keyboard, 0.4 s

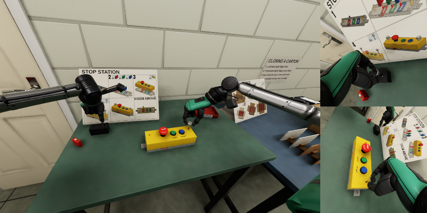R 156 320 379, -1 100 1, -98 -1 21, 7, tips 15 32 124, 16 62 125, 6 45 63, -10 43 55, -22 42 50. L -265 332 402, 0 100 0, 61 0 -79, 7, tips 16 -31 124, 15 -62 126, 6 -45 63, -10 -43 56, -22 -41 51. Base. Camera 1298, 3 53 85, 100 -5 0

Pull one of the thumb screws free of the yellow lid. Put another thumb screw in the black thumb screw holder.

R> x7 L> f9 x7 thumb 0 5 2 index 0 -5 2
